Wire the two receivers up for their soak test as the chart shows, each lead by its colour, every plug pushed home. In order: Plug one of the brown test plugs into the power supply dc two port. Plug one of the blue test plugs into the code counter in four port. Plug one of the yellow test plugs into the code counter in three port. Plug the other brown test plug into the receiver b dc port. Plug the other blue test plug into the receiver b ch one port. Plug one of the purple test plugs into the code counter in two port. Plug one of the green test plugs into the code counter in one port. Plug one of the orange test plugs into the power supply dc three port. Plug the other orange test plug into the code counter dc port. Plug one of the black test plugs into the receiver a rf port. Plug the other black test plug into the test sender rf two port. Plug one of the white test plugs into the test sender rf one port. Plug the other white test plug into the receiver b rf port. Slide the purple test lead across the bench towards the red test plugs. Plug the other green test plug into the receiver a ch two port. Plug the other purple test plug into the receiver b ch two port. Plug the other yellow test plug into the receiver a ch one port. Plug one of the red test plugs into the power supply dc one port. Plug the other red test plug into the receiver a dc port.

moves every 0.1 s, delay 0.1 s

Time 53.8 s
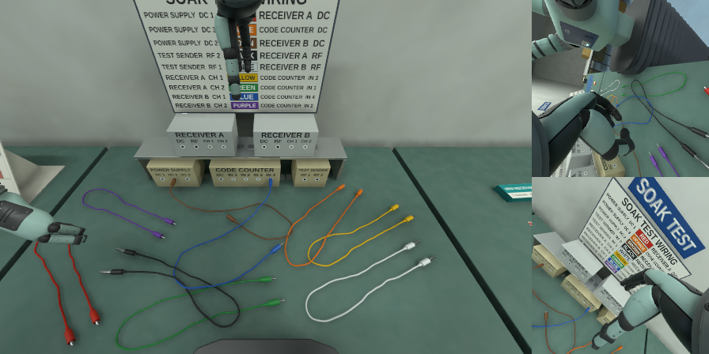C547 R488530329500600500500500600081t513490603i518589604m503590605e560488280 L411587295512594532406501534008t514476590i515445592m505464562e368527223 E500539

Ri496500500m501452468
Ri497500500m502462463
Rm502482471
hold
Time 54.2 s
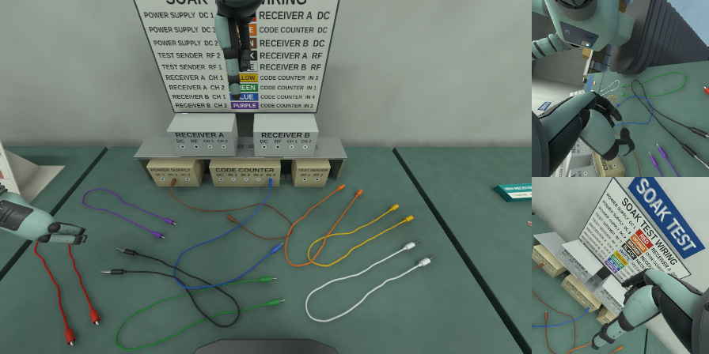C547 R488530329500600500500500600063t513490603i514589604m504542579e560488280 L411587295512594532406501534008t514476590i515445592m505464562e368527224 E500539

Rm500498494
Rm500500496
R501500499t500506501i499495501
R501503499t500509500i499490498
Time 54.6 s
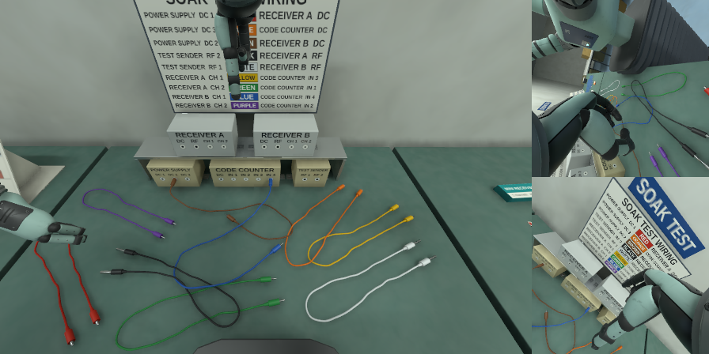C547 R488530329500600500500500600060t513489603i513589604m505536564e560488280 L411587295512594532406501534008t514476590i515445592m505464562e368527224 E500539

Rt500511495i500488494m500500499
R502500499t500513488i500487487
Rt500512487i500489488
Rt500511490i500490492
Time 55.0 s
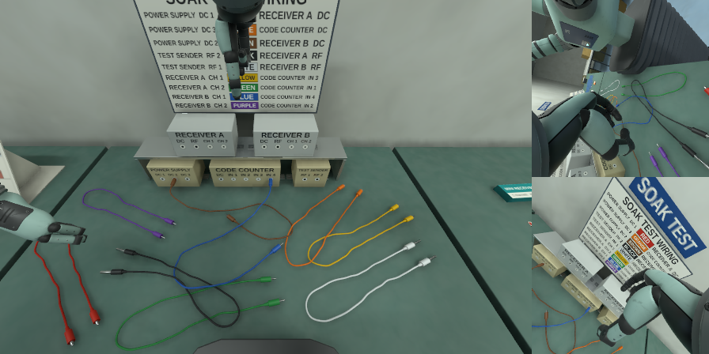C547 R488531329500600500500500600041t513502600i513574599m505537563e560488280 L411587295512594532406501534008t514476590i515445592m505464562e368527223 E500539

Rt501511495i501490497
Rt501510499i501495500
R501498498t501505499i501495500
R502497497t500502500i500496500
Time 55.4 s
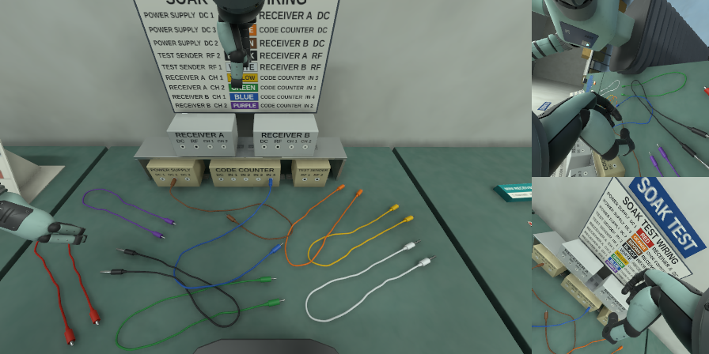C547 R488531329500600500500500600022t514515591i514562591m505537562e560488281 L411587295512594532406501534008t514476590i515445592m505464562e368527224 E500539

Ri500496500
hold
R502499499t500503500
Rt500502499i500497499
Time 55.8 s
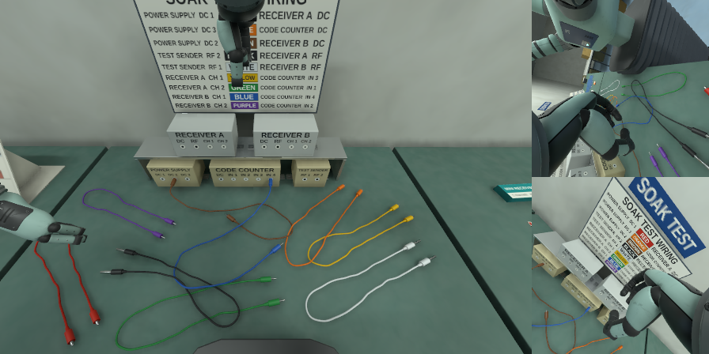C547 R489531329500600500500500600018t514518591i514559591m505537562e560488280 L411587295512594532406501534008t514476590i515445592m505464562e368527224 E500539

Rt500501500i500500501
R501499498499500501500t500502499i500498499
R501503498496502505500t501501500i500501500
R500509498492504510500i500501500e507508507
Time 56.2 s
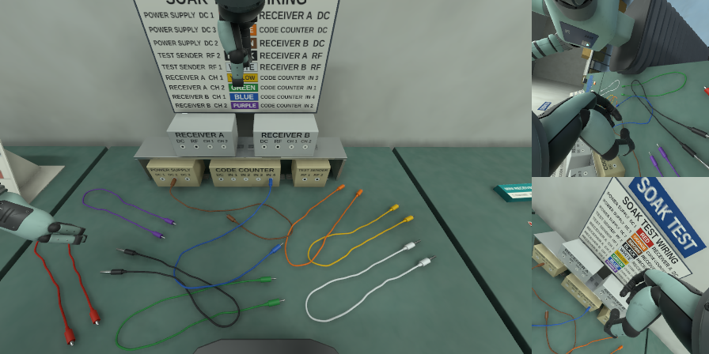C547 R489531328500600499500501600015t514520590i514557592m505537562e561488280 L411587295512594532406501534008t514476590i515445592m505464562e368527224 E500539

R499514499488506515500t500500501e511510508
R498517498482509521500e517515512
R497517497477513527500e522519514
R497515498472519532500e527524514
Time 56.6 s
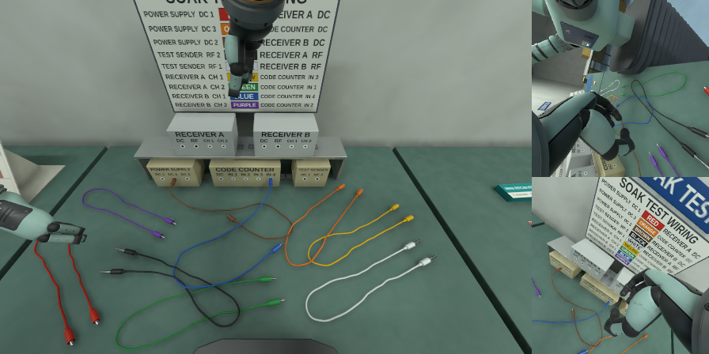C547 R487536328481597485506516598014t514521590i514558592m505537562e566492284 L411587295512594532406501534008t514476590i515445592m505464562e368527223 E500539

R498511500467524536500e531529514
R501506505462529539500e535532512
R507500514456535541500e537535509
R516496526451541542500e540539505
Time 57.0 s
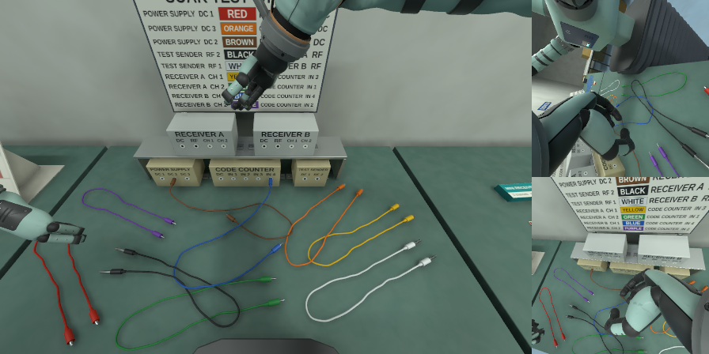C547 R483541327423552462514570570014t514521591i514558592m505537562e579504290 L411587295512594532406501534008t514476590i515445592m505464562e368527223 E500539

R528496539447546543500e541542501
R543501550443548543500e540540495
R561512557440550542500e539538489
R577526558438552541500
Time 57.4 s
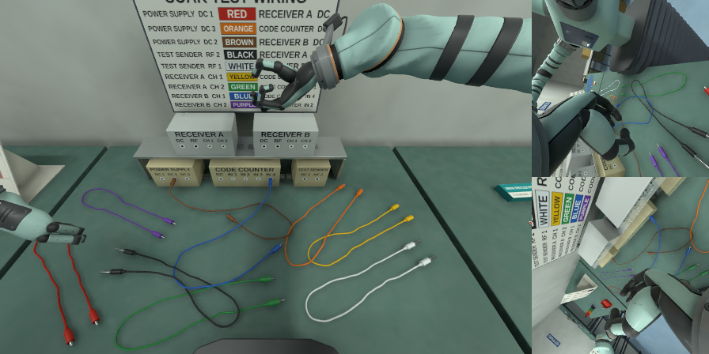C547 R494538346404479517478597495014t514521591i514558592m505537562e597521290 L410587295512594532406501534008t514476590i515445592m505464562e368527223 E500539

R591544552438553541500
R600559540440554540500
R603570523444553538500 L501499499
R601575505448551535500
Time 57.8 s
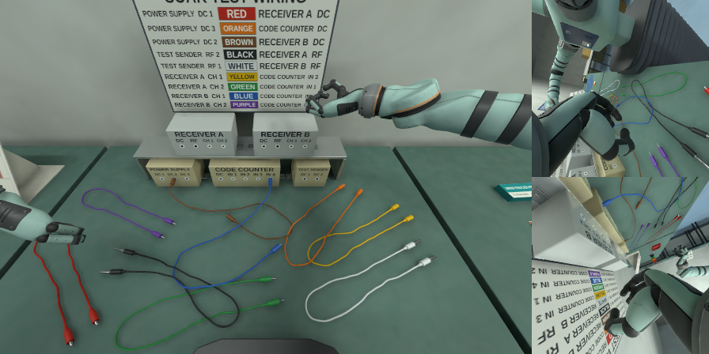C547 R534557372468494595412538472014t514521591i514558592m505537562e613535280 L410587294512594532406501534008t514476590i515445592m505464562e368527223 E500539

R593576487452549532500
R583572472457548528500e518511473
R570564462463544523500e515509475
R558554458469538519500e512506478
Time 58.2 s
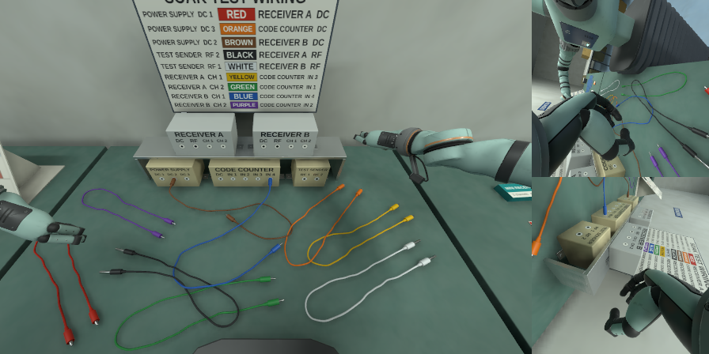C547 R577593368524562575408490537014t514521591i514558592m505537562e623542268 L410587295512594532406501534008t514476590i515445592m505464562e368527223 E500539

R545542459474533515500e508503484
R533531464479527511500e506501487
R523521472485519508500
R513512482491512505500
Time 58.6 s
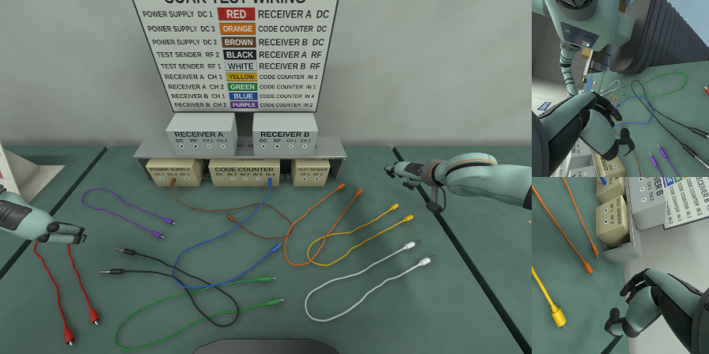C547 R598614349531591528441496580014t514521591i514558592m505537562e627543259 L410587295512594532406501534008t514476590i515445592m505464562e367527223 E500539

R505504491
R501500497499501500500
hold
hold
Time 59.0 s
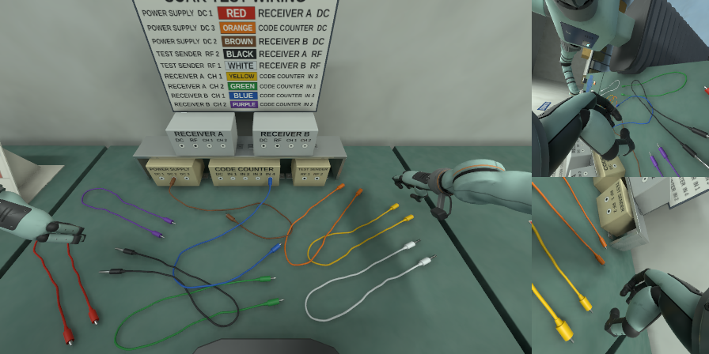C547 R602618344529594517450500587014t514521591i514558592m505537562e628542257 L410587295512594532406501534008t514476590i515445592m505464562e368527223 E500539

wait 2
R499498499
hold
R499498499
hold
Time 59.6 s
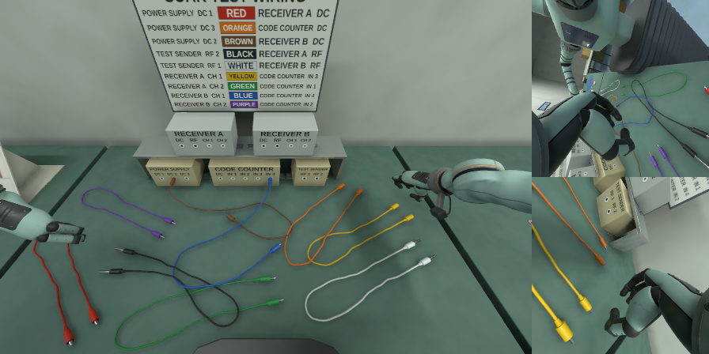C547 R602617344529594517450500586014t514521591i514558592m505537562e628542257 L410587295512594532406501534008t514476590i515445592m505464562e368527223 E500539

hold
R499513499t500501500i500499500
R498528499500499500500t500502499i500498499
R499533498500498500500t501506498i501495498m500500498
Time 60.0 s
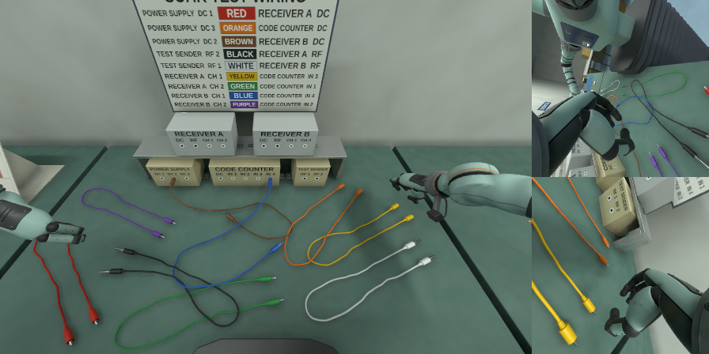C547 R601622344529594517450500586014t514521591i514558592m505537562e628544258 L410587295512594532406501534008t514476590i515445592m505464562e368527223 E500539

R499531498t500502499i500498499m500499500
R499524498t501504499i501496499m500500498
R500517498t500498501i500501501m500500501
R500511499
